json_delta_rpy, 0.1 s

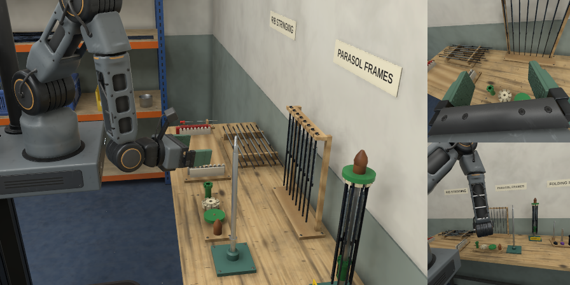R 423 -122 208, 91 38 -19, 38 -92 -1, 93. Camera 296 -1070 654, 17 90 -41, 98 -18 0

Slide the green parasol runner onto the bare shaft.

{"arm": {"position": {"x": 1.6, "y": 15.0, "z": -19.8}, "rotation": {"roll": -0.8, "pitch": 1.3, "yaw": 1.0}, "grip": 0.57}}
